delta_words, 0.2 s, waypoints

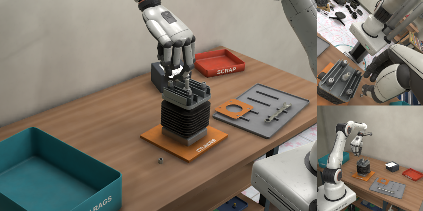R 60 655 1360, -1 100 -1, 76 0 -66, 17, tips 21 47 177, 33 86 178, 8 86 177, -14 57 94, -30 55 84. Base. Camera 904, 1 49 87, 100 -2 0

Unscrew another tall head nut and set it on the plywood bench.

R right 13 down 1 away 34 cw 9t500499500i501500500m500500500r500500499l500500501 B500500500
